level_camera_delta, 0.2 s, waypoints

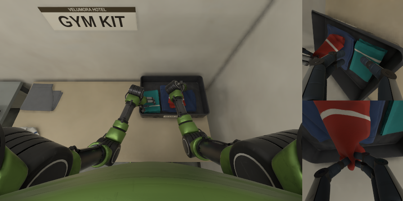R 204 852 531, 0 83 56, -100 0 0, 5, tips 0 -13 143, 12 10 144, -12 8 146. L -5 864 390, 60 79 16, -76 62 -20, 36, tips 0 27 146, 12 -26 146, -12 -26 146. Base. Head 0 64. Camera 1028, 0 90 44, 100 0 0

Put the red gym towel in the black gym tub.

R500478490499500500495t500525485i500482491m500476487 L500500500500501500499t500500500i500500500m500500500 B500499500
